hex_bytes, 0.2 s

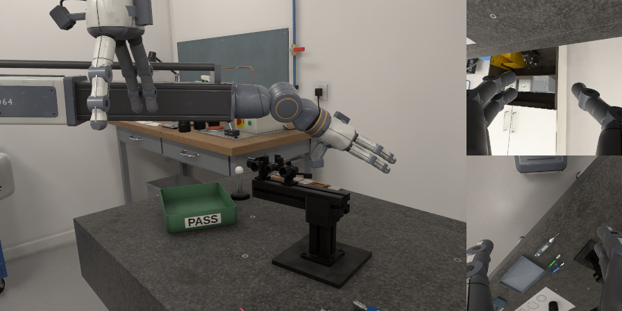R -144 53 501, 0 100 0, 12 0 99, 126, tips 0 -75 146, 12 74 147, -12 74 147. L 293 216 804, 81 55 20, -24 1 97, 70, tips 0 44 146, 12 -43 147, -12 -43 147. Camera 404, -1 24 97, 100 4 0

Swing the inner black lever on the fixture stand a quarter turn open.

80080080080080080000080080080080080080080080080089277281782183A806713800800800800800800800800800
